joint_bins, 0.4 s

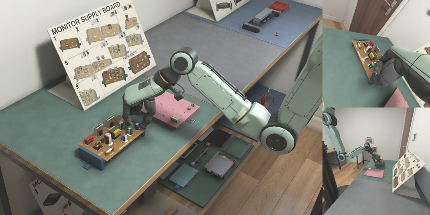R joints 22 6 115 16 -85 -23, 572 -122 64, 3 -1 -100, 100 7 3, 9, tips 19 36 149, 21 75 151, 8 53 81, -13 49 73. Torso joints 634. Camera 479 887 876, 2 -81 -59, -100 -6 6

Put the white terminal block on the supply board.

128 133 136 128 116 132 30 127 124 128 127 131 127 128 128 129 128 128 130 128
